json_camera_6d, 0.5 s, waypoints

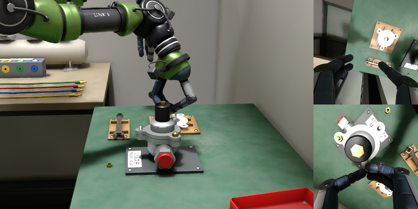R 38 19 1032, 0 95 32, -83 -18 53, 0, tips 0 -8 128, 12 7 131, -12 9 131. L -27 -153 1262, 0 95 32, 24 31 -92, 58, tips 0 38 145, 12 -37 146, -12 -37 146. Base. Camera 457, 0 -95 -32
{"right": {"position": [0.038, 0.019, 1.032], "rotation": [-0.557, 0.266, -0.787, -0.831, -0.177, 0.528], "gripper": 0.000, "thumb": [0.000, -0.008, 0.128], "index": [0.012, 0.007, 0.131], "middle": [-0.012, 0.009, 0.131]}, "left": {"position": [-0.027, -0.153, 1.262], "rotation": [0.972, -0.078, 0.222, 0.235, 0.309, -0.921], "gripper": 0.058, "thumb": [0.000, 0.038, 0.145], "index": [0.012, -0.037, 0.146], "middle": [-0.012, -0.037, 0.146]}, "base": [0.000, 0.000, 0.000]}

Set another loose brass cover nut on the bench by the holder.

{"right": {"position": [0.009, -0.001, 1.092], "rotation": [-0.557, 0.265, -0.787, -0.831, -0.178, 0.528], "gripper": 0.001, "thumb": [0.000, 0.000, 0.123], "index": [0.012, -0.001, 0.126], "middle": [-0.012, 0.001, 0.126]}, "left": {"position": [-0.027, -0.153, 1.262], "rotation": [0.972, -0.078, 0.222, 0.235, 0.309, -0.921], "gripper": 0.058, "thumb": [0.000, 0.038, 0.145], "index": [0.012, -0.037, 0.147], "middle": [-0.012, -0.037, 0.146]}, "base": [0.000, 0.000, 0.000]}
